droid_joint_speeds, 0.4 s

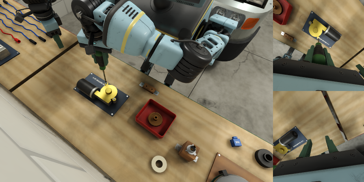R joints 151 59 -95 106 -71 104 -111, 470 -317 1024, 0 0 -100, -34 -94 0, 46. L joints 143 1 -79 78 108 -104 -77, 460 -65 1053, 1 -1 -100, 36 -93 2, 29. Torso joints 323. Base. Camera 725 272 1494, -45 -28 -85, -57 82 3

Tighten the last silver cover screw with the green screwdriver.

[0.00, 0.00, 0.00, 0.00, 0.00, 0.00, 0.00, 0.58, 0.17, 0.02, -0.23, -0.01, 0.22, 0.16, 2.17, 1.00, 0.001, 0.000, 0.000, 0.000]
